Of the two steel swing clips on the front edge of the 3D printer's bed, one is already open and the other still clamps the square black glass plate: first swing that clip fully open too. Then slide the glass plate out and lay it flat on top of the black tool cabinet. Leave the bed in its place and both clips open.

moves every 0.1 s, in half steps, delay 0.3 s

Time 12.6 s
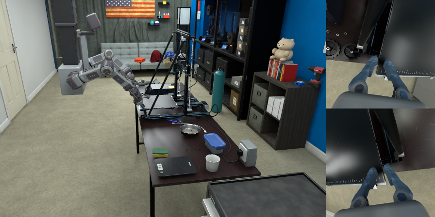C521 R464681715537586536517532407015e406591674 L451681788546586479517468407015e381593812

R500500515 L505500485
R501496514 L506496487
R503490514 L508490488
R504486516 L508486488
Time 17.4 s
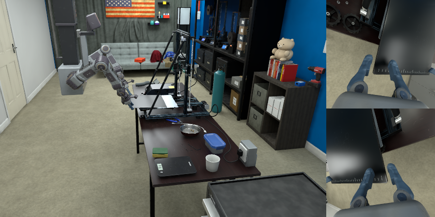C521 R442678712540580544512543410031e400581662 L430678784553580473520457412031e371585822

R514492475550544480500 L507490529460454464500
R515494473550546480500 L506494530460454464500
R516496470552548479516 L506496532459454463516
R516498470551548477500 L509500533457452463500
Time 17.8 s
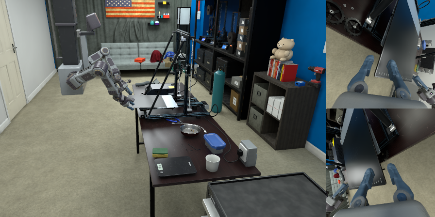C521 R444676708561560552496568426031e399590649 L431676789576560473529432432030e365594833

R519504471551548477500 L512504534457452463500
R520508475549548478500 L514508531459452463500
R520514481549548478500 L515512522459452463500
R517516493549546478500e508646531 L515514511460454464500e531632460
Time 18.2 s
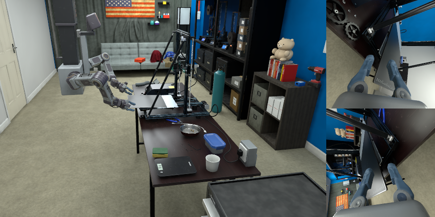C521 R447676703580537547488587452043e400606641 L432676793591537484528413459038e363609839

R512516504550544480500e490658534 L513514499460456464500e520642449
R507512512548542481500e459672521 L509512490462458465500e491656450
R504508509544540480500e430672513 L506510489466460468500e457664452
R502504499529532486500e432630508 L503506497476470477500e451626464
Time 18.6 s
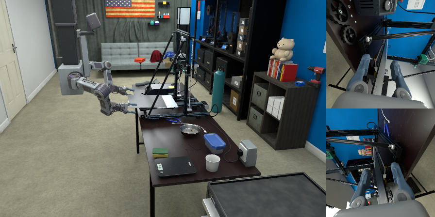C521 R450678703593517532489598481047e402629644 L435678795599516503516402486046e367629834

R501502493
R503500497507508495500 L501500504495492493500
hold
hold
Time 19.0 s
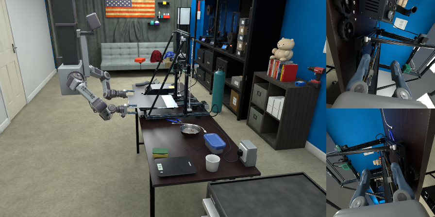C521 R450679703598507518494600498047e392651646 L435679794598506517506400501046e361650828

hold
R497500514 L502500484e497514493
R496500527e495522519 L505500470e495524483
R494500543500502500500e490534530 L506500455e497534471
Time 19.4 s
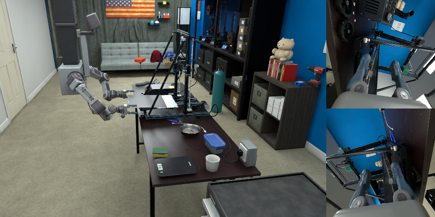C521 R451679704598505517495600499047e392652646 L436679794598505517505400501046e361651828

R490500551e487540538 L507500448500502500500e497536467
R490500551e486540540 L507500448e497536465
R493500546e486534536 L507500454e496532467
R495500530e491524525 L505500470e496522478
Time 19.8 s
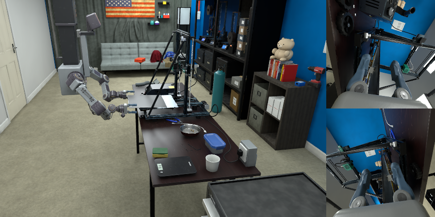C521 R449679710598505517495600499047e390656650 L437679787598505517505400501046e360656824

Re494512513
hold
R501498502500500500460 L499498498500500500460
R500500500500500500460 L499498498500500500460
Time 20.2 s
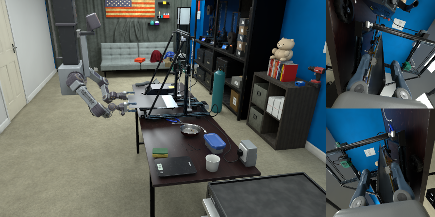C521 R449679715598505516495600499047e389661655 L438679782598505517505400501046e360661819

R500500500500500500460 L500500500500500500460
L500500500
R500500500500500500460 L500500500500500500460
hold
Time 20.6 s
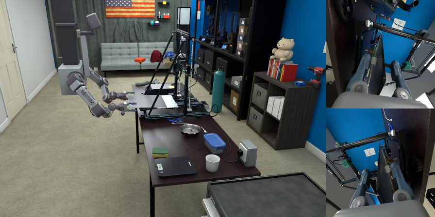C521 R449679715598505516495600499036e389661655 L438679782598505517505400501037e360661819

hold
hold
hold
hold
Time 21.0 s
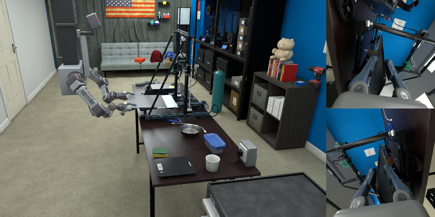C521 R449679715598505516495600499004e389661655 L438679782598506517505400501004e360661819

hold
hold
R500494500502500488500e489512504 L500494500502500488500e491510493
R500490500504500477500e478524511 L500488500504500477500e483522485
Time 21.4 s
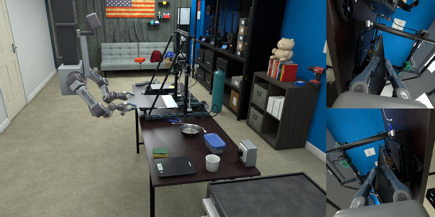C521 R449679715598505516495600499004e389661655 L438679782598505517505400501004e360661819

R500484500506500465500e469532514 L500484500506500465500e478530478
R498478501506500461500e466534518 L498478501506500461500e479532474
R494470500506500461500e466532518 L494472500506500461500e479528474
R487466499505500464500e467528513 L487466499505500464500e478526478
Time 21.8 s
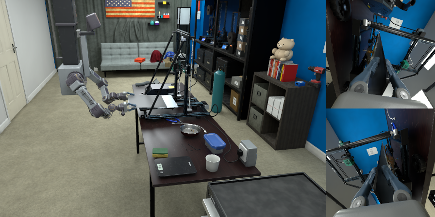C521 R449678715599495517504600501004e386664656 L438677782599496516496400499004e358663817

R473468496503500471500e463526504 L474468495505500470500e471524486
R458472493503500480500e457526496 L460472492504500479500e460524492
R441478491502500488500e448524484 L440476490502500488500e447524502
R425480489e440524479 L425480489e435524504
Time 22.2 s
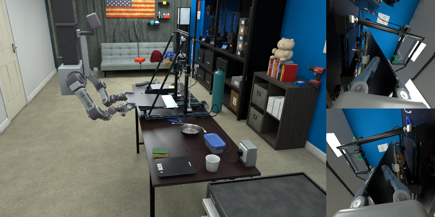C521 R446673715596476516524597504005e380669658 L436673782596476516476403496004e354668814

R418480488e435522477 L418480488e426524504
R418480488e433520477 L418480488e423522503
R431482489e436516480 L431482489e431518500
R449486490e445512486 L447486491e443514497
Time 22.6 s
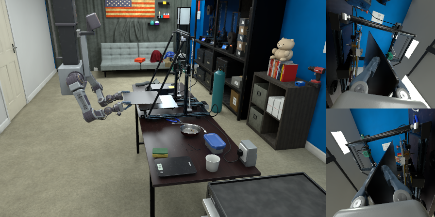C521 R433669713595472516527596504004e371672654 L422669780595472516473404495004e344672815

R470492495 L470492495e462508498
hold
R498494501 L498496501
L503494501
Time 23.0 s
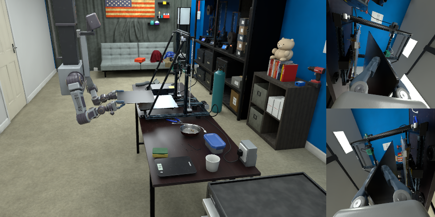C521 R425668711595472516527596504004e361675651 L414668778595472516473404495004e334674814

hold
L502496499500502496500
R502498499502500495500 L502496499501502493500
hold
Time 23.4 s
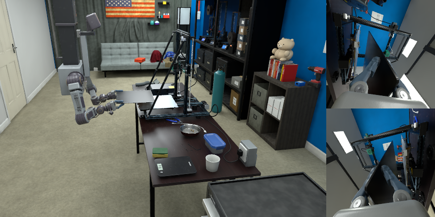C521 R425667712595472516527596504004e361675651 L414667778595472516473404495004e333674814

hold
R502496499500498496500 L500498500
hold
hold
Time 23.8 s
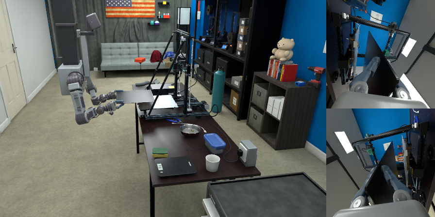C521 R425667711595471515528596505004e361675651 L414667778594471516471404495004e333674814

L503498501500502496500
hold
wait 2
R502494499 L500492500
R502484499e500486500 L500482500e500484500
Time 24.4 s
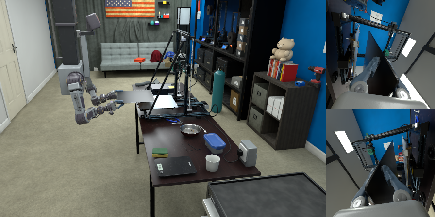C521 R425667711594471516529596505004e361675651 L414667778594471516471404495004e333674814

R503468501e498468501 L501466502e500468500
R503450501e501454502 L503448501e501452502
R503436501e504446500 L503434501e501446504
R500432500e504444499 L500432500e503444503
R500436500500500496500e502444499 L500438500e503444501
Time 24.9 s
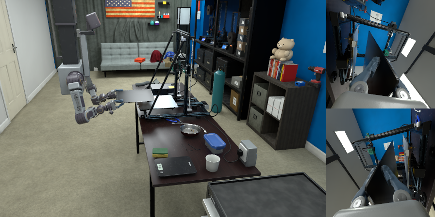C521 R425664711594471516529596505004e361671651 L414664778594471516471404495004e333670814

R500440500e502444499 L500442500e503444501
R502442499e503446501 L502442499e502444499
R503442501e503446501 L503442501e500446500
R502444499e500446500 L502444499e500446500
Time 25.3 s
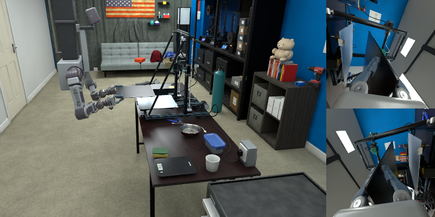C521 R425654712594471516529596505004e361661651 L414654778594471516471404495004e333661815

R502446499e500446500 L500446500e500446500
R502454499e498448501 L500454500e499448498
R502466499e497458503 L500466500e499458496
L503482501
